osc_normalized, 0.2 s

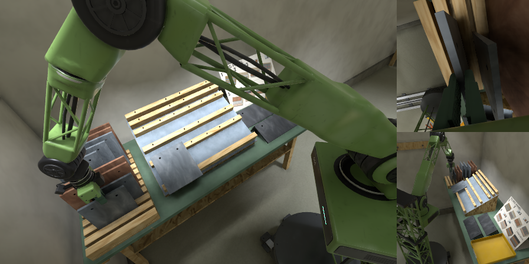R 897 249 125, 0 0 -100, 74 -67 0, 9. Camera 379 458 712, 31 -69 -65, -95 -29 -15

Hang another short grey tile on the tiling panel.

[-0.001, -0.001, 0.129, 0.000, 0.000, 0.000, 0.99]
